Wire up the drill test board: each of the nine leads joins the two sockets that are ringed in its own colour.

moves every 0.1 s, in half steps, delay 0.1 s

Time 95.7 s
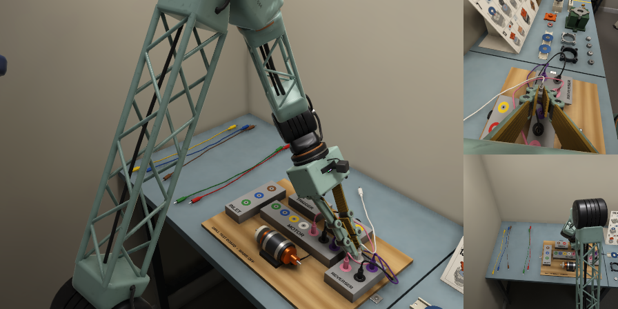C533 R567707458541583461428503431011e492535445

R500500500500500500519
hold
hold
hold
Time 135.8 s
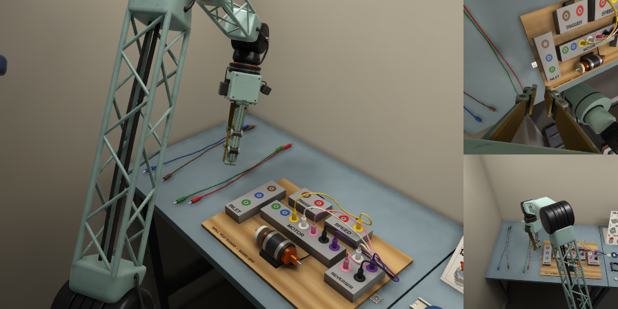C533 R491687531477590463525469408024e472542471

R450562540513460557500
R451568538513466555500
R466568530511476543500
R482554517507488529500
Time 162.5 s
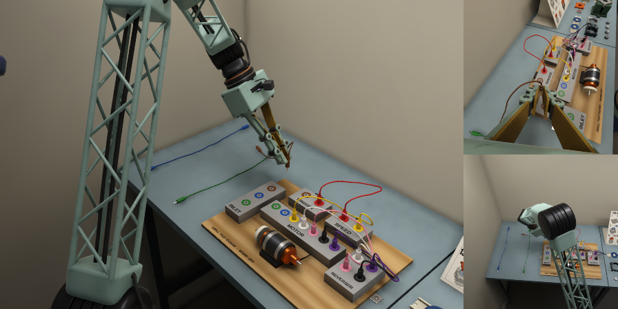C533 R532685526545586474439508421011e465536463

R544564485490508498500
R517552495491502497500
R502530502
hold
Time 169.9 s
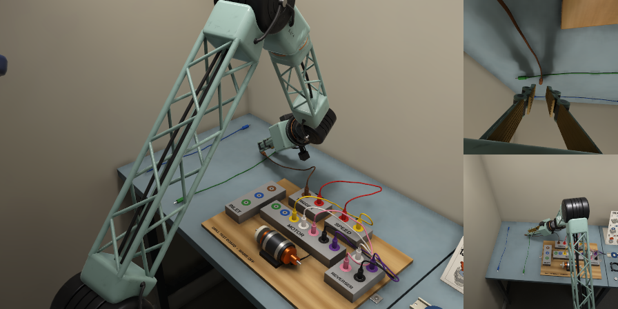C533 R523712584466560572410500457031e511561473

R494536515
R497516505
hold
hold
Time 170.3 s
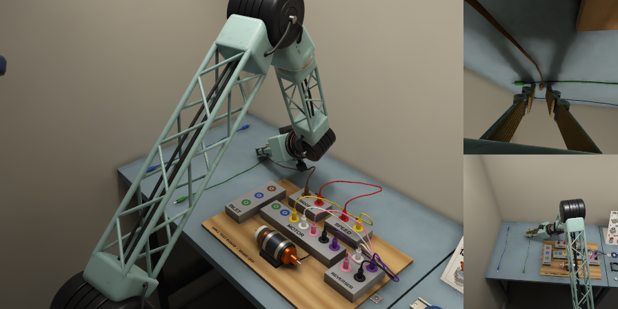C533 R521719588463555575410500456031e515570479

hold
hold
R500500500500500500469
hold
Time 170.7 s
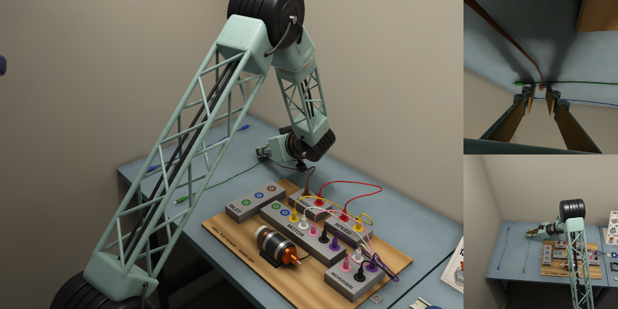C533 R521719588464554576410500456031e515570479

hold
hold
hold
hold
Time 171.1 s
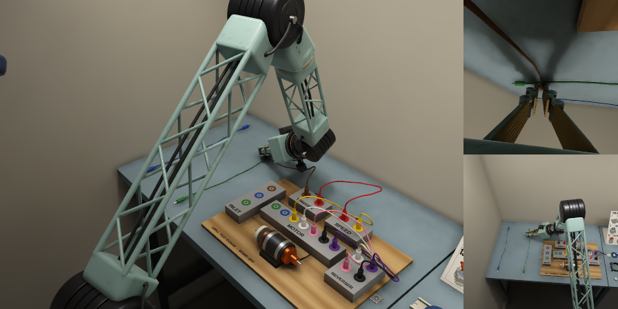C533 R521719588464554576410500456011e515570479

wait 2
R499476496502500500500
R502450490502500498500
R509424470495494497500
R519418456490486498500
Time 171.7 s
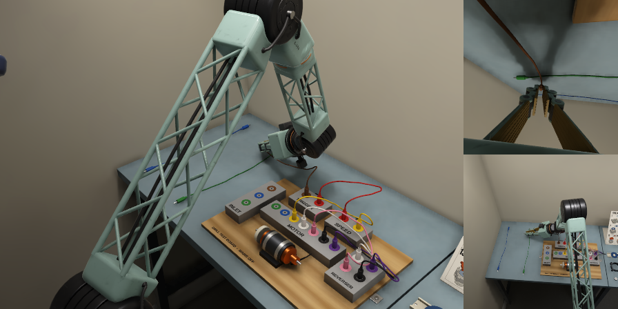C533 R521712586464554576410502457011e514566477

R526426447482480499500
R528442445473476496500
R524454450466476489500
R523458454463478484500
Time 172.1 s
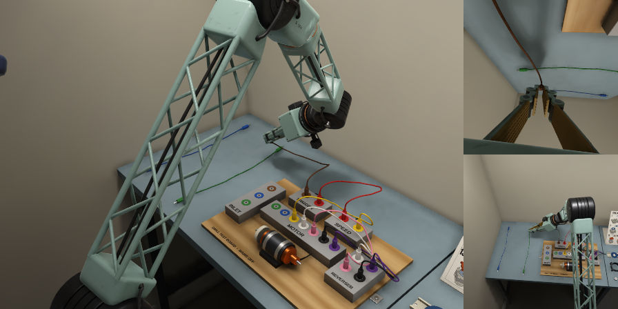C533 R526698576456565562417497445011e511555465

R516462459460482476500
R512464462459484470500
R506466463458486464500
R502468463457488460500
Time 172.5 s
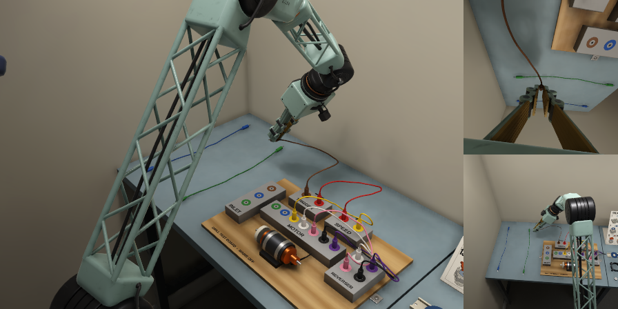C533 R529690567463585537423494436011e503548462

R496472462459490458500
R492476459458492454500
R487482457460492450500
R483484454461492445500
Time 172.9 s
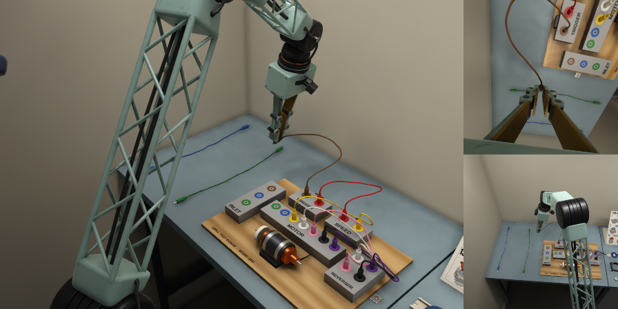C533 R528684558488599510426497432011e487542462

R478492449463492443500
R473498442465490443500
R468508428469486442500
R465518416469482444500
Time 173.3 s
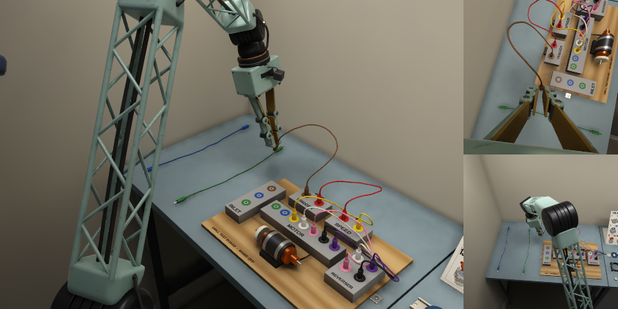C533 R523683546525596487432508427011e469538465

R469542420472486462500
R480566436475492482500
R494570462479500497500
R498554484486502504500
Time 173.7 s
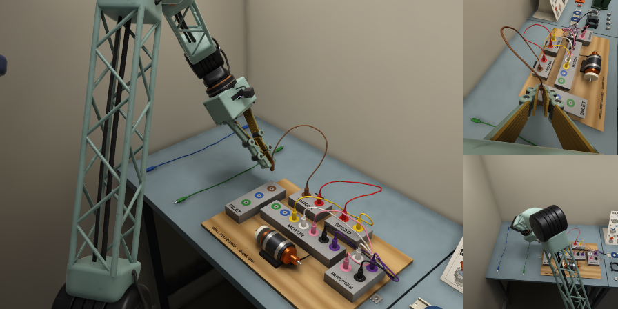C533 R518693531549584475442510419011e457538469

R500530498
R500510500498500502500
hold
hold
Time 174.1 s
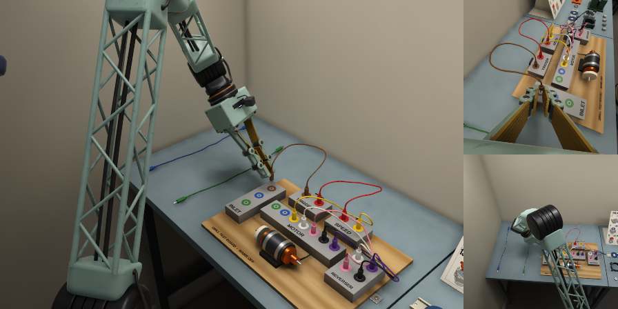C533 R518698530547583471441505420011e459543476

hold
hold
hold
R500516500
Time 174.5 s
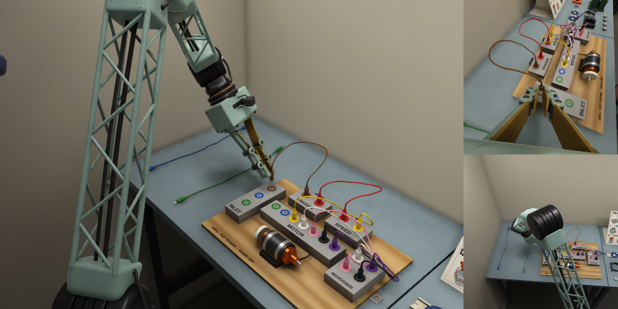C533 R518698530547583471441505420011e459542475

R500530500
R500534502
R500526500
hold
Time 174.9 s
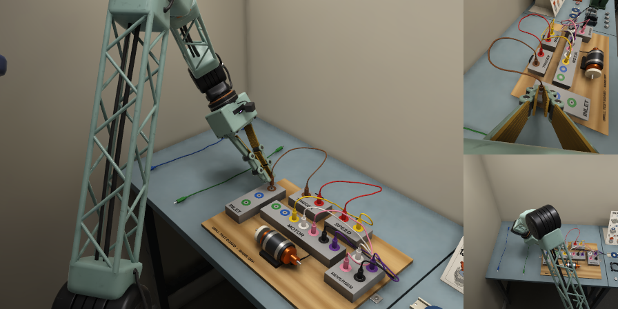C533 R518704531547583471441505420011e460545478

R500506500
hold
hold
R500512500
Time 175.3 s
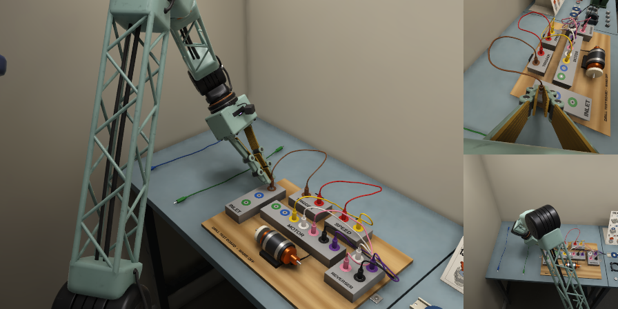C533 R518705530547583471441505420011e460545479

R500520500
R500526500
R500528500
R502526500
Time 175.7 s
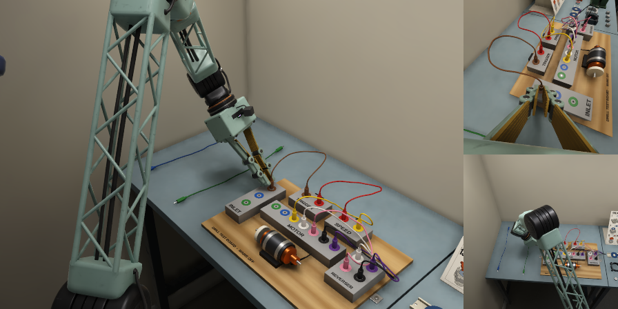C533 R518707531548582470441505420011e460547481

hold
hold
R502508500
R502498500
R502496500
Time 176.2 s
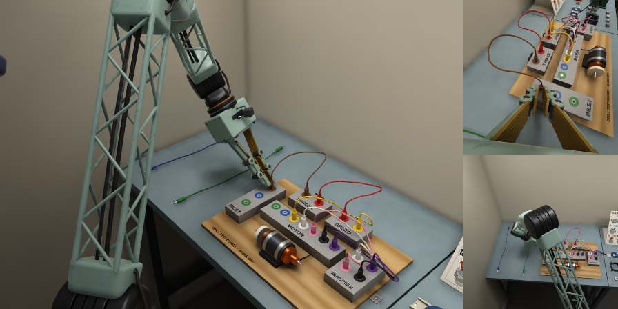C533 R518707531548583470441505420011e460547482

hold
R500496500
hold
hold
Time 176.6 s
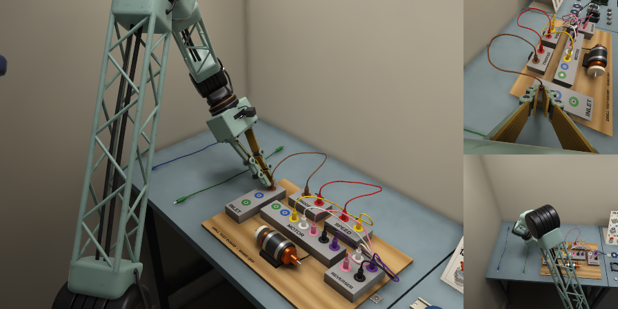C533 R518707530546584471441505420011e460546480

R500500500500500500500
hold
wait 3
R500500500500500500512
hold
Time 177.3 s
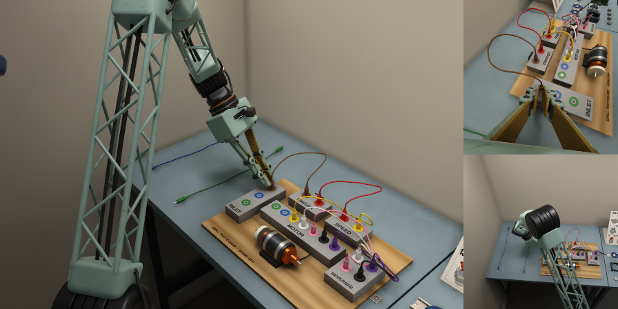C533 R518707530546584471441505420011e460546480

hold
hold
hold
hold
R491490506502498498500
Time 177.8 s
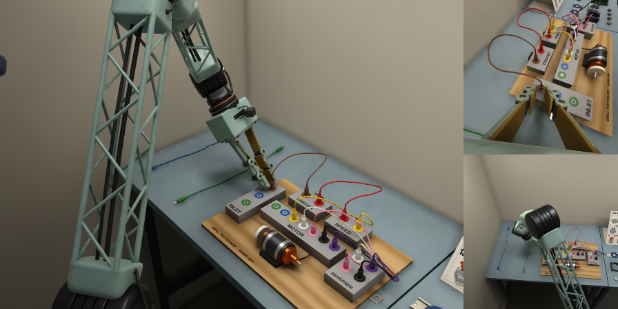C533 R518707530546584471441505420024e460546480

R476474514504496497500
R455452525506492499500
R439436536508488499500
R422426545507484503500
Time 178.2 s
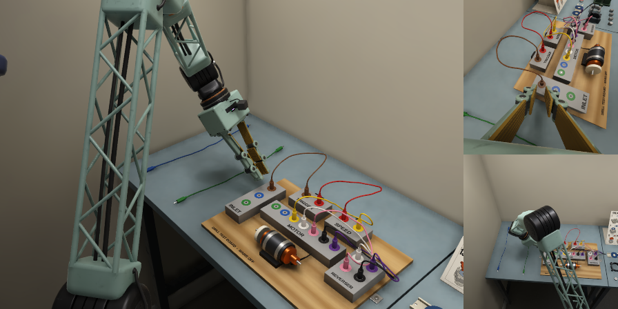C533 R512700534548584476444508417024e456543477

R411422550500480512500
R410430557492476524500
R408442561485472531500
R410460561480470538500
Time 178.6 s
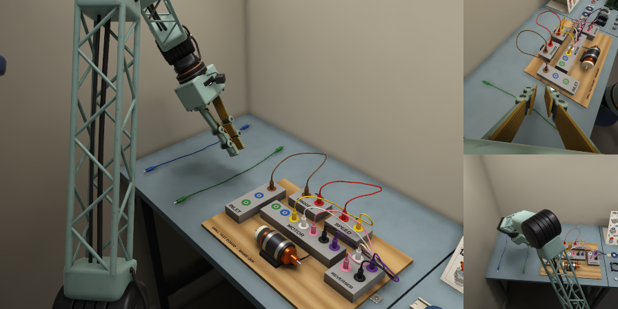C533 R493684545543588482458502409024e447536469

R414480558479468544500
R420496557479466550500
R424506554480464554500
R425516554482464555500
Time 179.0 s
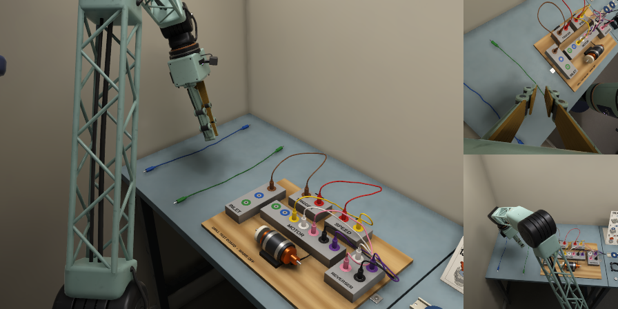C533 R475680557521595476484479404024e446540474

R427524554487462559500
R429530554492462562500
R429536554494462566500
R427544554498462567500
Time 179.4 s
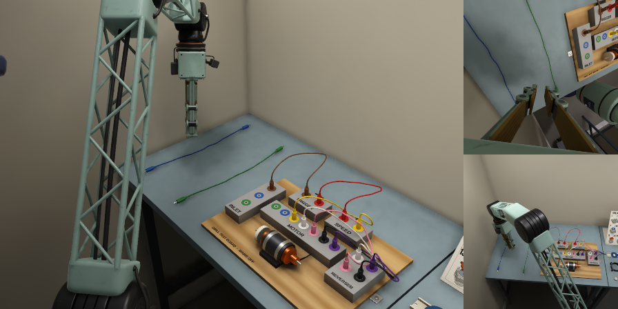C533 R460684569490594469521471407024e451551488

R425552554502464566500
R427560552504468562500
R429570550505472556500
R443568539505478544500
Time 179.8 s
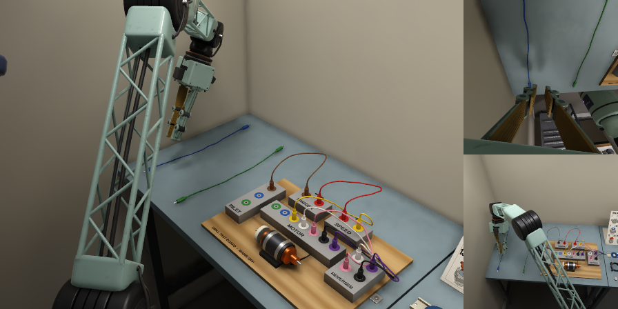C533 R444694580461584462554488417024e458569505

R465558524503488530500
R485538510503496518500
R497520505
hold
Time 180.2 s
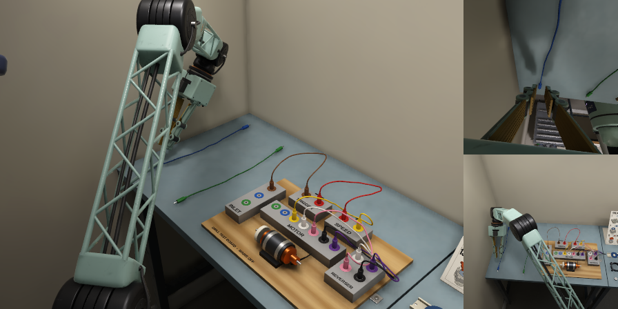C533 R438705584451577459563499423024e460584516

hold
R480512487494500511500
R459526472485500521500
R448550466476500530500
